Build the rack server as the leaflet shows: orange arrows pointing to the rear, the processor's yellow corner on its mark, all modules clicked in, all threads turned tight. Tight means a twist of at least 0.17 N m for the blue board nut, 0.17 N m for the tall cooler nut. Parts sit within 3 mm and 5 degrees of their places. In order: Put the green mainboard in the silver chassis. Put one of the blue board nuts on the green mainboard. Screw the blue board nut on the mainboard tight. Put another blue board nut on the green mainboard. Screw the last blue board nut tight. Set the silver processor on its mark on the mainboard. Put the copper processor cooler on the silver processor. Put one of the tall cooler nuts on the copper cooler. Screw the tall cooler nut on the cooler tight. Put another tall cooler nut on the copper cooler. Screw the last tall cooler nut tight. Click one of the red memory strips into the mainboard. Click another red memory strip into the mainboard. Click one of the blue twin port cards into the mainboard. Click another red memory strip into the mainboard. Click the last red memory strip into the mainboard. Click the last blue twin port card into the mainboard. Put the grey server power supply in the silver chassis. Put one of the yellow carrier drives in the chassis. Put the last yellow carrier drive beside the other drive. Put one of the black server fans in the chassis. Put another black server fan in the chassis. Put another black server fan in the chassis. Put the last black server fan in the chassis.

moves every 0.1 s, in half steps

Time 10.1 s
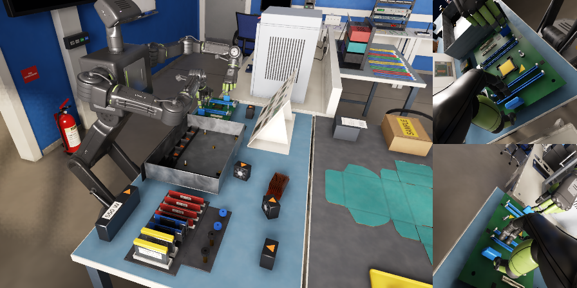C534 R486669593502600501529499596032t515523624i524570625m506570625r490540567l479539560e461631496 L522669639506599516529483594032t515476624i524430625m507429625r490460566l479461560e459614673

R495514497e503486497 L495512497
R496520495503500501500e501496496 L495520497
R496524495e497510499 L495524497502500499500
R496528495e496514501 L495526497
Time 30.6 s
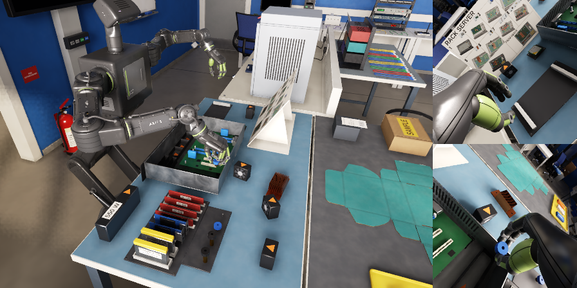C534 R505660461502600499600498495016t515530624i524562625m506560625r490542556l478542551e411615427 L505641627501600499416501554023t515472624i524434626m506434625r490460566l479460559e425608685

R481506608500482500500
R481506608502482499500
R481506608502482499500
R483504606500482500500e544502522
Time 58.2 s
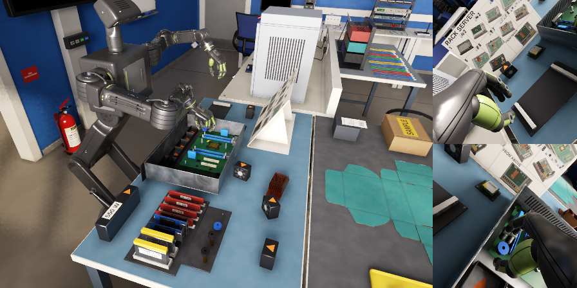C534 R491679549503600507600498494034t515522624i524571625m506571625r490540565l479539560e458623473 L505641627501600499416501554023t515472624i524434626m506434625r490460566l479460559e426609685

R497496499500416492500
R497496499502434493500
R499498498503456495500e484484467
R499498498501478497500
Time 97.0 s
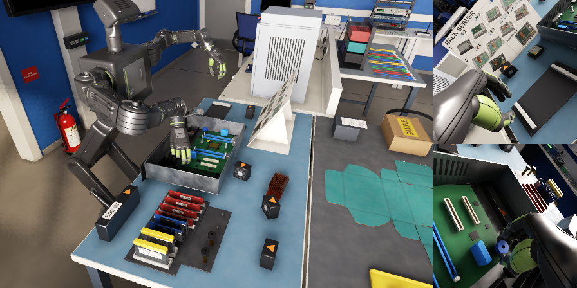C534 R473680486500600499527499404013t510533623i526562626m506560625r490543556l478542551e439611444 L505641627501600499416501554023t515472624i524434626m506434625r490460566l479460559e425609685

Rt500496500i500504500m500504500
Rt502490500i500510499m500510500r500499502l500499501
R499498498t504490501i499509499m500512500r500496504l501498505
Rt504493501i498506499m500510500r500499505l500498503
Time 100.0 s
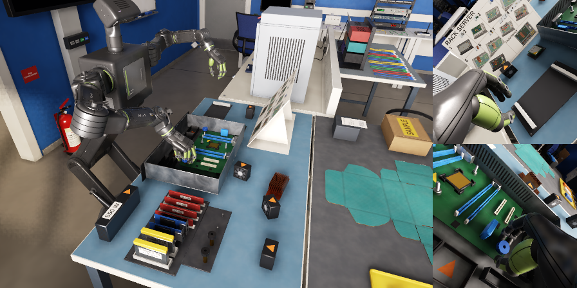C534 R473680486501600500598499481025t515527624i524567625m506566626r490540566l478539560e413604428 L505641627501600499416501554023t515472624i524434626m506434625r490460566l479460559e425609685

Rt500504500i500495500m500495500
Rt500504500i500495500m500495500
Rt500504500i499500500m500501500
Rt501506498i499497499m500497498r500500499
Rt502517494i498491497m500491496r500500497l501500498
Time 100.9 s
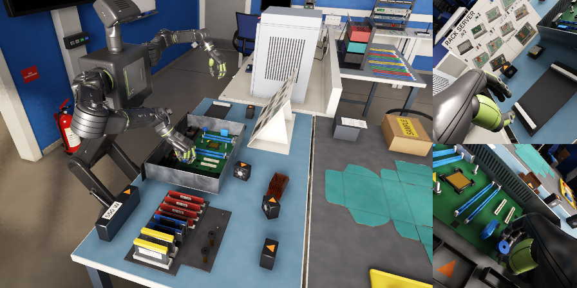C534 R473680486501600500598499481015t514532623i524562625m505562625r490540562l479539556e413604428 L505641627501600499416501554023t515472624i524434626m506434625r490460566l479460559e425609685

R497496499500508500500t505527489r500500497
R497498499500522500500i497485495r500500497l500500498
R496498501500540500500l500500498
R496498501500556500500r500501497l500500498e556508524
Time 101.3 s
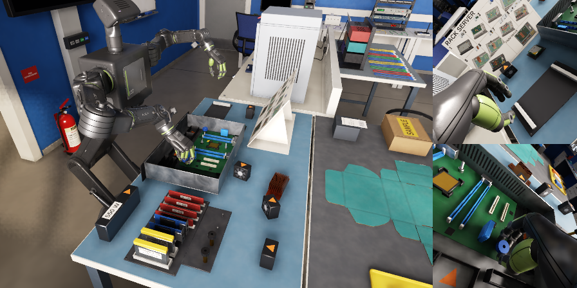C534 R473680486501600500592499460014t512533623i525563625m505561625r490540559l479539554e418605429 L505641627501600499416501554023t515472624i524434626m506434625r490460566l479460559e425609685

R498498501500564500500
R498498501500566500500e564508537
R497498499500568500500t510526489i496485494r499501499l500501499
R495498497498568501500
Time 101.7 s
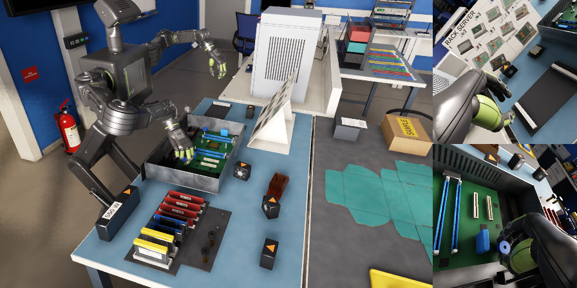C534 R473680486501600500561499421013t509533623i525560625m505562625r490541557l479540552e431608437 L505641627501600499416501554023t515472624i524434626m506434625r490460566l479460559e426609685

R493498498498566501500e546520534
R493498498501556502500t512526489m500484493r500501499l500501499
R493498498501542502500e526502521
R491498497501528502500t514526490m500483492r500501499l500501499
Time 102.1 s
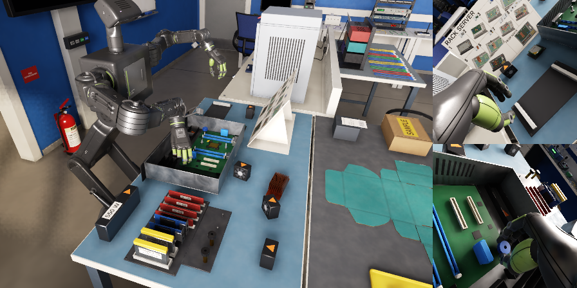C534 R474680486500600499530499404012t509534623i525560625m504563625r490542556l478541551e439611443 L505641627501600499416501554023t515472624i524434626m506434625r490460566l479460559e425609685

hold
R491498497
Rt515526489i495486495r500501500
hold
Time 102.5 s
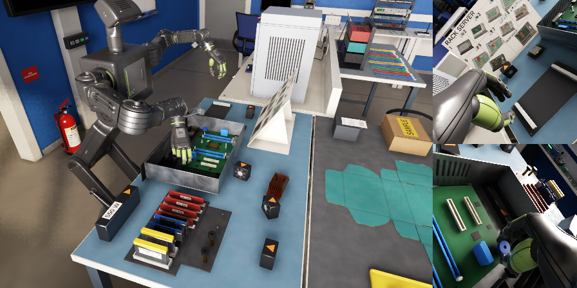C534 R474680486500600499527499404013t510534623i525561625m504563625r490543556l478541551e439611444 L505641627501600499416501554023t515472624i524434626m506434625r490460566l479460559e425609685

Rt508513496i497492498m501491497
Rt499500500i501499500m500499500r500499500
Rt498498500i501501499m500502500
Rt499496499i500504499m499504499
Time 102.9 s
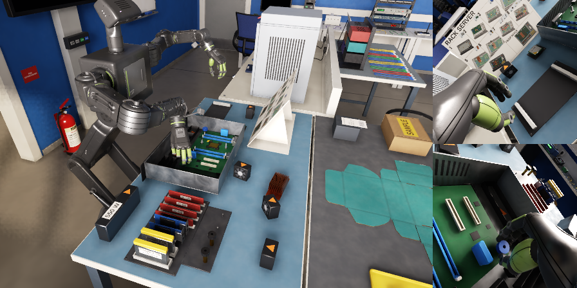C534 R473680486500600499526499404017t510532623i527564625m504564626r490542556l478541551e439611444 L505641627501600499416501554023t515472624i524434626m506434625r490460566l479460559e425609685

Rt501490500i500508499m500509499r500499502l500499501
Rt503490501i499508500m501507500l501498505
Rt504493501i497507500r500499506l500499504
Ri497502500m502500500r500499504l500499503
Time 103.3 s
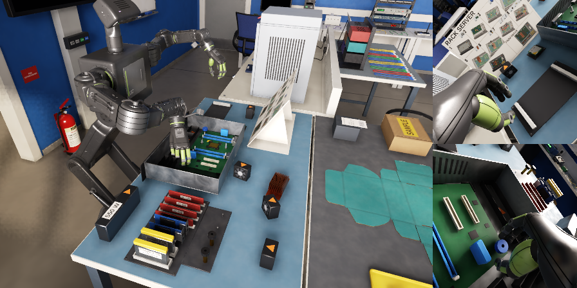C534 R472680486499600499526500403034t513523624i525573625m505572625r490541560l478540555e439611444 L505641627501600499416501554023t515472624i524434626m506434625r490460566l479460559e426609685

R500498500499498498500t502500500i498499500l500500502
R499498498499492498500r500500502
R497498499500476500500t501500501r500500502l501500502e491484490
R497498497500452500500
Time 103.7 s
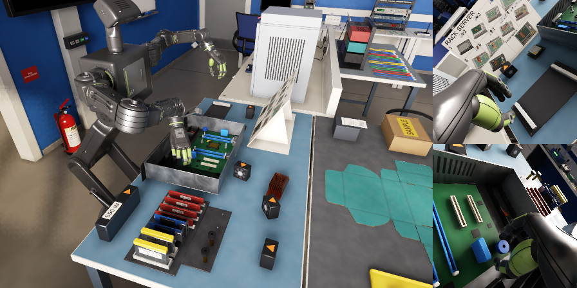C534 R473680486500600499539499408034t514522624i524571625m506571625r490541563l478539557e438609443 L505641627501600499416501554023t515472624i524434626m506434625r490460566l479460559e426609685

R497498497500432500500r500500502l500500502
R497498497502418499500r500500502l500500502e441478458
R499500496502412499500r500500502
R499498498500412500500r500500502e421482454
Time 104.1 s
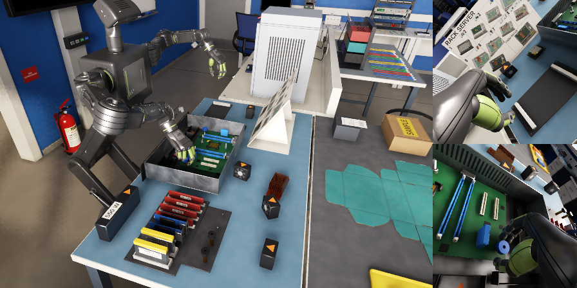C534 R473680486500600500585500447034t514522625i524571625m506571625r490541565l478539559e426605434 L505641627501600499416501554023t515472624i524434626m506434625r490460566l479460559e426609685

R497498499499424498500l501500501
R497498499501444497500
R499498498502468499500
R499498498502486499500
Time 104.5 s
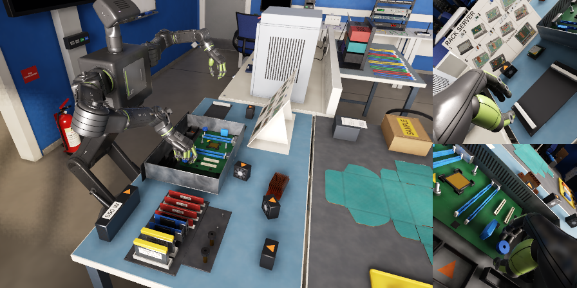C534 R473680486501600500598499481034t515522625i524571625m506571625r490541566l479539560e414603428 L505641627501600499416501554023t515472624i524434626m506434625r490460566l479460559e426609685

hold
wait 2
Rt500506500i500496501m500495500
hold
Rt500506500i500496500m500495500
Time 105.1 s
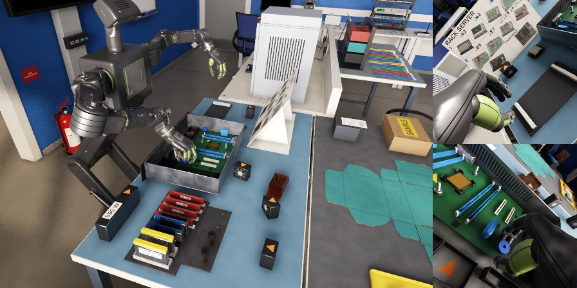C534 R473680486501600501598499482027t515526625i524568626m506568625r490541566l479539560e413603428 L505641627501600499416501554023t515472624i524434626m506434625r490460566l479460559e425609685

Rt500506500i500494500m500495500
Rt500505500i500494500m500495500
Rt500505500i500497500m500499500
Rt501505499i500496499m500497499
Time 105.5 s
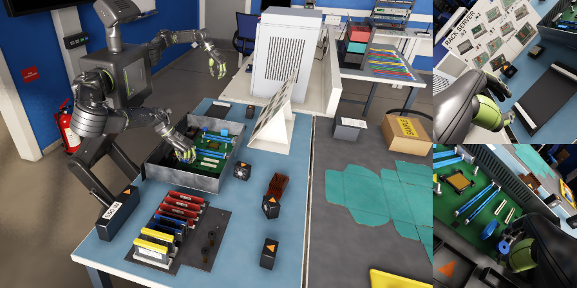C534 R473680486501600501598499481019t515531625i524565626m506565626r490541566l479539560e413603428 L505641627501600499416501554023t515472624i524434626m506434625r490460566l479460559e425609685

Rt502517494i499491497m499492496r500500498l500500498
Rt503527489i498485495m499486494r500500497
Rt504530486i497483494m499485493l500500497
Rt503530487i497483494m500485494r500500497
Rt503529487r500500497l501500498
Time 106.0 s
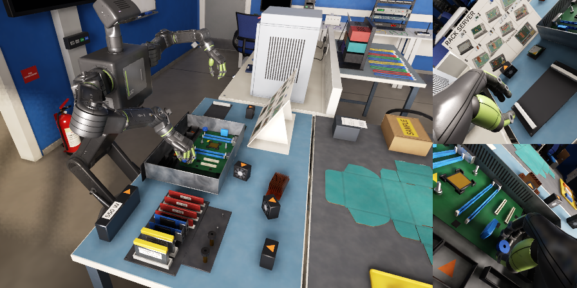C534 R473680486501600501598499481014t515534624i525564626m506563625r490540563l479539557e413604428 L505641627501600499416501554023t515472624i524434626m506434625r490460566l479460559e426609685

R500498500500504500500l501501498
R500498500500508500500r500500497l501501498
R500498500500520500500e524498511
R498498501500540500500r500500497l500500498
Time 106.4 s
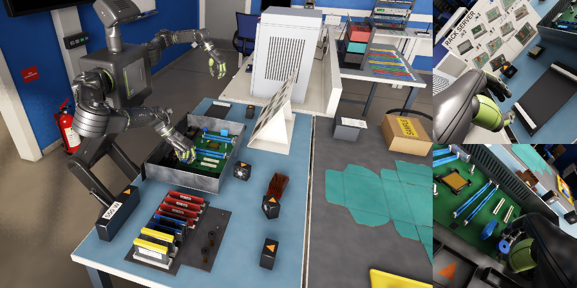C534 R473680486501600500596499474014t514534624i525563626m507563625r491540560l479540554e415603429 L505641627501600499416501554023t515472624i524434626m506434625r490460566l479460559e426609685

R498498501498556501500
R497498499499564503500t507529487r499501497l500500498e568506537
R497498497500566500500
R497498497500568500500t512529487m498483492l500501499
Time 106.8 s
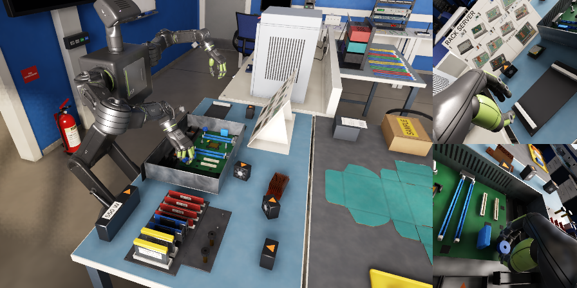C534 R473680486501600499575499434013t508535623i525562625m507564625r490541557l479540552e429606435 L505641627501600499416501554023t515472624i524434626m506434625r490460566l479460559e425609685

R496496499500568500500e554514540
R496496499500566500500t515528488i496485494r500502499l500501499
R498496501500556500500t515527488i495482493m500489495
R498496501501542502500t517527488
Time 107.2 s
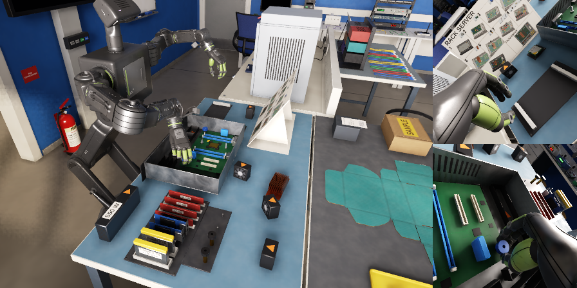C534 R473680486500600499537499407009t506537622i526562625m505559624r490542556l478542551e438610442 L505641627501600499416501554023t515472624i524434626m506434625r490460566l479460559e425608685

R497496503500526500500
Rt517525489i495479492m500497499
Rt509525489i496481493m500495498
hold
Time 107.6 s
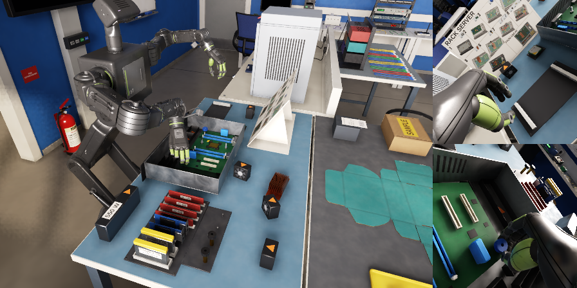C534 R472681486500600499526499403004t509540622i524565626m505553621r490543556l478542551e439611444 L505641627501600499416501554023t515472624i524434626m506434625r490460566l479460559e425608685

R504494501
Rt511518492i497483494m500498499r500500501
Rt509503499i498492497m501507502r500498503l501498502
Rt509485503i499503499m501517504r500498505l501498505
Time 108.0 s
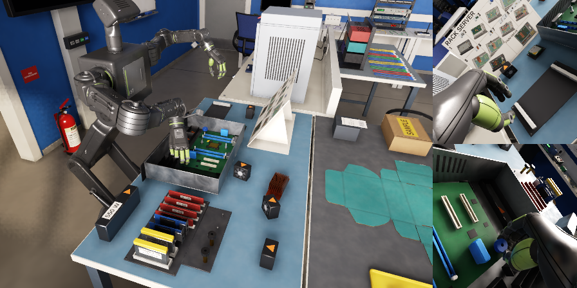C534 R472681486499600499526499403003t507542621i525565626m506554622r490542558l479540552e439611444 L505641627501600499416501554023t515472624i524434626m506434625r490460566l479460559e425608685

Rt508479503i499507499m501519504r500498508l501498508
Rt509478503i499507499m500518503r500499507l500499506
Rt506486501i499506500m500508501
Rt501496500i500502500m500502500
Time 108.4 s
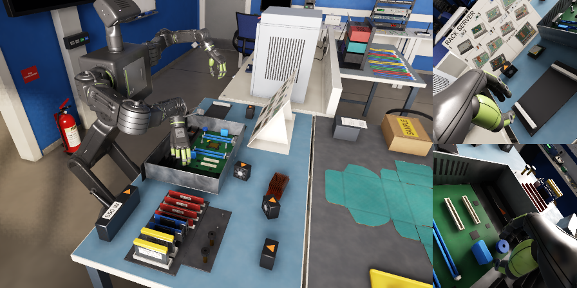C534 R473680486500600499526499403039t517519624i523573625m506574625r490540565l479539559e440611444 L505641627501600499416501554023t515472624i524434626m506434625r490460566l479460559e425608685

Rt499501500r500500501l500500501
hold
Rm500499500
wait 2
Lt500501501i500498501m500501500
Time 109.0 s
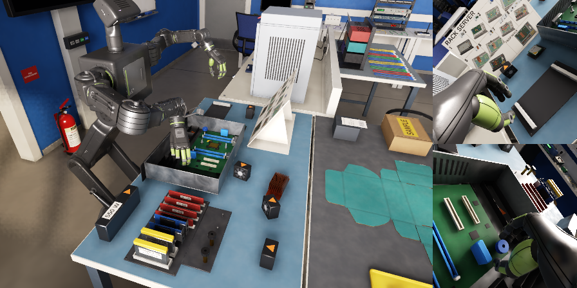C534 R473680486500600499526499404036t515521624i524572625m506572625r490540566l478539560e439611444 L505641627501600499416501554023t515472624i524434626m506434625r490460566l479460559e425608685

Lt500509502i499488502m499508496
Lt500523502i496474502m499518478
Lt500533499i494467498m500521462
Lt501531497i495472496m500514461
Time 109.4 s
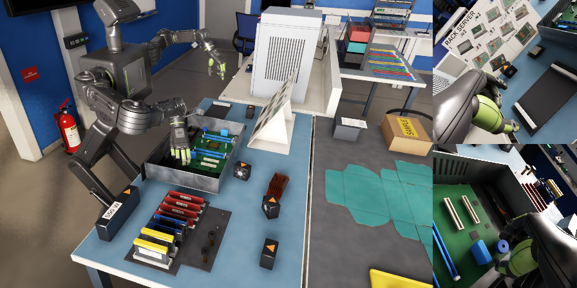C534 R473680486500600499526499404036t515521624i524572625m506572625r490540566l478539560e439611444 L505641627501600499416501554053t514498626i519405627m505455596r490460566l479460559e425608685

Li496484496m501505472
Li497494498m501500487
Lm500500493
Lm500500497
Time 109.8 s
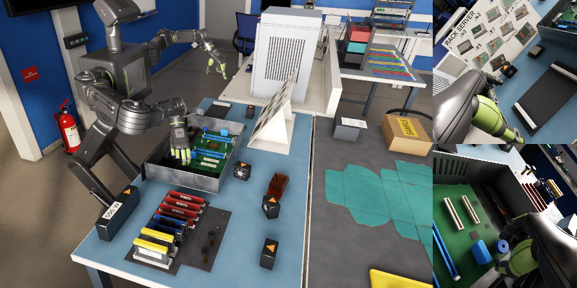C534 R473680486500600499526499404036t515521624i524572625m506572625r490540566l478539560e439611444 L505641627501600499416501554071t515512623i516396624m506456575r490460566l479460559e425608685

L500500494500502500500t500484501i499510501
L505502484500510500500i499512501
R499496498e503490501 L514510464500520500500t500486501i500513501
R499492498e504482505 L524518444500532500500t500499500i500501500
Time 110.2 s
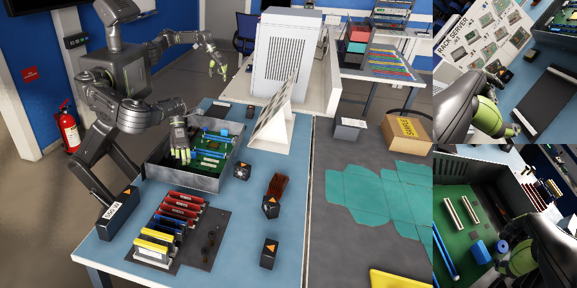C534 R473680486500600499526499404036t515521624i524572625m506572625r490540566l478539560e439610444 L508643622501600499422501563048t516496624i515409626m506457574r490460566l479460559e430608685

R500484500e503472503 L535524430499544498500t500489500i501511500m500500499r500500499l500500499
R500474500e501468502 L542528420499550498500t500497500i500504500m501500500r500500501l500501500
R496464495500498500500e492470494 L543530415499552498500m500500501r500500501
R492460488500492500500e483470486 L544532413499554498500t500494500i500506500m500500501r500500501
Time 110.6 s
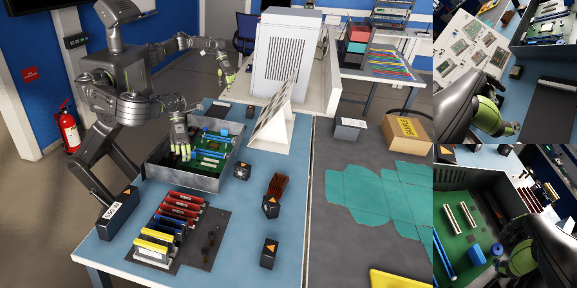C534 R473674486500600499528499404036t515521624i524572625m506572625r490540566l478539560e439604444 L517650605501600499451501587042t516492625i515413626m506457574r490460566l478461559e449610679

R483462472500482500500 L543532411499554498500t500501500i499500500
R475462453500470500500 L542532412499554498500i500499500
R466460437501458502500 L540532414499554498500
R463454428500450500500 L542528414499554498500
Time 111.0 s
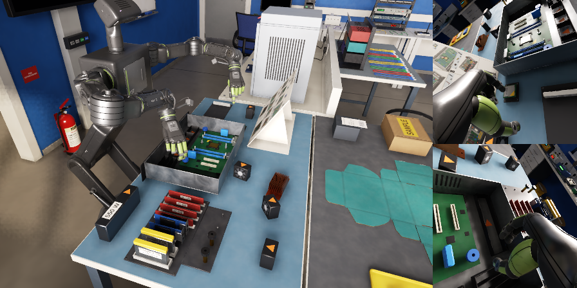C534 R467665475500600499551499414036t515521624i524572625m506572625r490540566l478539560e424598434 L527657585500600498490502599042t515492625i515414626m506457575r490460566l478461559e471613664

R461454422500446500500 L543528415499552498500
R462454420500444500500 L540528420497550499500
R462454420500444500500 L534526433497542499500
R457454421500446500500 L524522450499530498500
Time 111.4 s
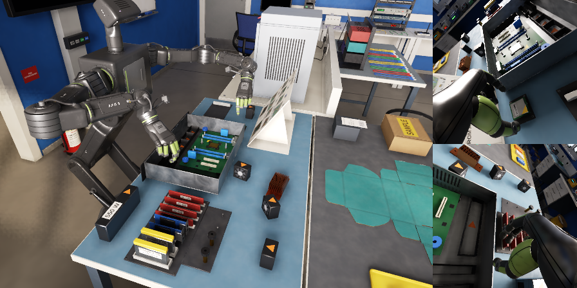C534 R460656458501600499582499442036t515521624i524572625m506572625r490540566l478539560e385602422 L536664569499600497524503597042t515492625i515413626m506457575r490460566l478461559e487618643

R450454426500446500500 L514524472499518498500
R446452429498444501500 L506532492499508498500
R448454433498446501500 L501542502
R456456438500450500500e437548528 L501550504
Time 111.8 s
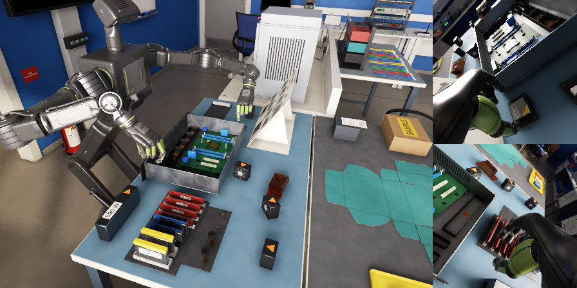C534 R449646442501600500598499478036t515521624i524572625m506572625r490540566l478539560e355615428 L537672566500600497530503595042t515492625i515413626m506457575r490460566l478461559e490622636

R466464450500458500500 L501546502e501514496
R477476465498470501500 L501534502
R486486481498484501500 L501516502
R492494494 L497506503
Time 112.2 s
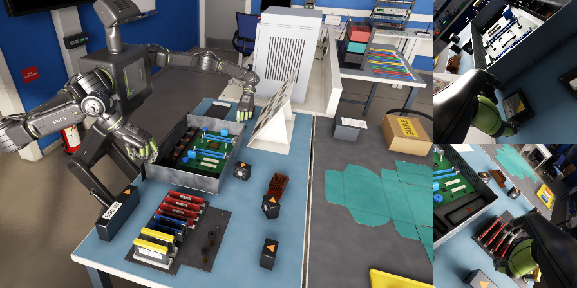C534 R445641435501600499600499497036t515521624i524572625m506572625r490540566l478539560e350620431 L537678566500600497530503595042t515492625i515413626m506457575r490460566l478461559e490624635

hold
hold
hold
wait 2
R500498506 L501498504
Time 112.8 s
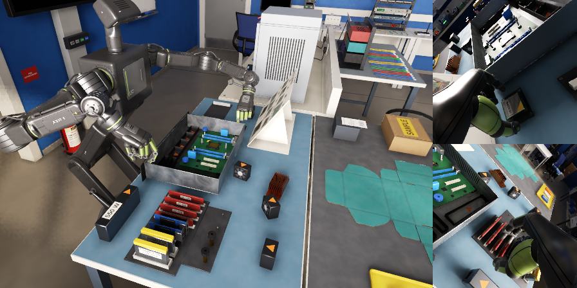C534 R445642435501600499600499497036t515521624i524572625m506572625r490540566l478539560e350620431 L537678566500600497530503595042t515492625i515413626m506457575r490460566l478461559e490624636

hold
L499498503
hold
hold
L498504501
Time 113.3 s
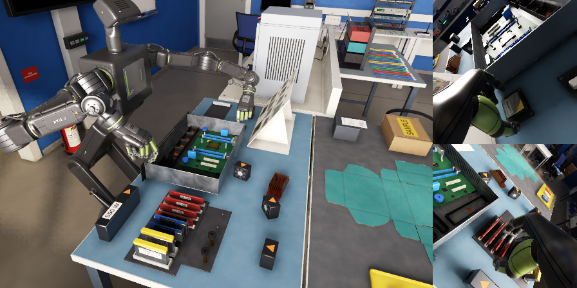C534 R445642436501600499600499497036t515521624i524572625m506572625r490540566l478539560e350620431 L537678567500600497530503595042t515492625i515413626m506457575r490460566l478461559e490624635

L498510501
L496518499
L496524499
L496524499
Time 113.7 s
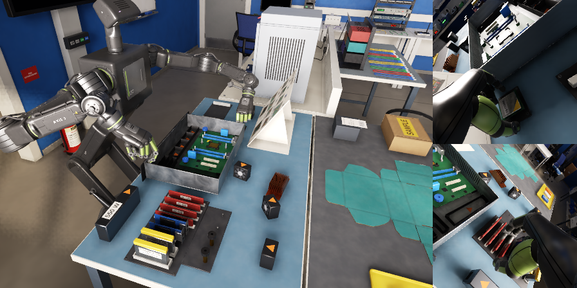C534 R445642436501600499600499497036t515521624i524572625m506572625r490540566l478539560e350620431 L537682566500600497530503595042t515492625i515413626m506457575r490460566l478461559e489626635

L498518501
L498510501502500499500
L498504501
L499502503500500500500
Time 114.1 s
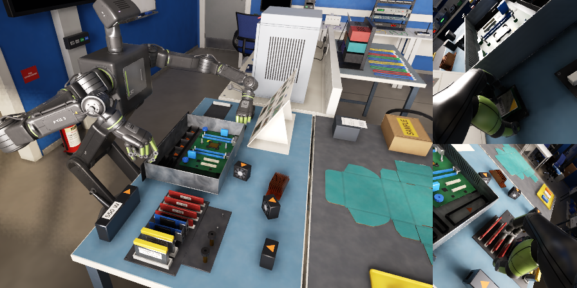C534 R445642436501600499600499497036t515521624i524572625m506572625r490540566l478539560e350620431 L537685566500600498530502595043t515493625i515413626m506457575r490460566l478461559e489627634

Lt499500500
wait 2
L499498503i499501499
L499494503
L499488504
L499486503
